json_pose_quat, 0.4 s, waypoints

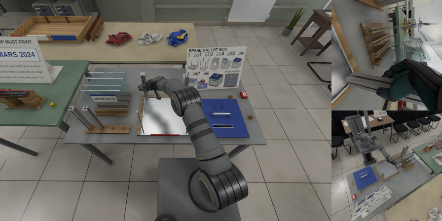R 650 296 128, 60 0 -80, 1 100 1, 20, tips 13 23 104, 19 55 106, 4 56 105. Base. Head 0 56. Camera 12 160 819, 56 0 -83, 0 -100 0
{"arm": {"position": [0.650, 0.296, 0.128], "rotation": [0.318, 0.006, 0.948, 0.004], "gripper": 0.020, "thumb": [0.013, 0.023, 0.104], "index": [0.019, 0.055, 0.106], "middle": [0.004, 0.056, 0.105]}, "base": [0.000, 0.000, 0.000], "head": [-0.001, 0.978]}

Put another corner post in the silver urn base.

{"arm": {"position": [0.650, 0.297, 0.115], "rotation": [0.322, 0.006, 0.947, 0.004], "gripper": 0.006, "thumb": [0.015, 0.048, 0.095], "index": [0.018, 0.040, 0.101], "middle": [0.004, 0.047, 0.102]}, "head": [-0.013, 0.977]}
